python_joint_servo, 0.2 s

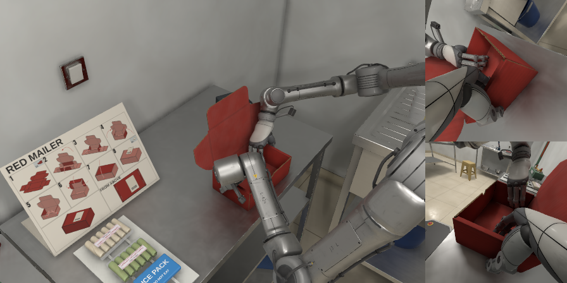R joints 44 33 -55 81 92 -69 -43, 567 -101 24, -30 -1 -95, 4 100 -2, 55, tips 13 15 134, 25 86 135, 6 87 135, -11 88 131. L joints 16 17 -26 103 40 -71 -68, 598 109 33, 45 6 -89, 5 99 9, 19, tips 17 -38 132, 24 -73 135, 7 -71 134, -11 -70 132. Torso joints 901. Base. Camera 68 854 1001, 48 -60 -64, -78 -62 1
right.servo_j([0.775, 0.585, -0.954, 1.409, 1.612, -1.201, -0.754])
right.gripper.move(0.055)
right.move_thumb(0.013, 0.015, 0.134)
right.move_index(0.025, 0.086, 0.135)
right.move_middle(0.006, 0.087, 0.135)
right.move_ring(-0.011, 0.088, 0.131)
left.servo_j([0.286, 0.301, -0.459, 1.800, 0.692, -1.241, -1.182])
left.gripper.move(0.019)
left.move_thumb(0.017, -0.038, 0.132)
left.move_index(0.024, -0.073, 0.135)
left.move_middle(0.007, -0.071, 0.134)
left.move_ring(-0.011, -0.070, 0.132)
torso.move(0.901)
base.move(0.000, 0.000, 0.000)

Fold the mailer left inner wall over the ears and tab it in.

right.servo_j([0.777, 0.579, -0.965, 1.397, 1.605, -1.206, -0.749])
right.move_ring(-0.011, 0.087, 0.132)
left.servo_j([0.286, 0.304, -0.459, 1.799, 0.691, -1.243, -1.183])
left.gripper.move(0.000)
left.move_thumb(0.017, -0.059, 0.124)
left.move_index(0.023, -0.054, 0.130)
left.move_middle(0.007, -0.062, 0.132)
left.move_ring(-0.011, -0.068, 0.132)
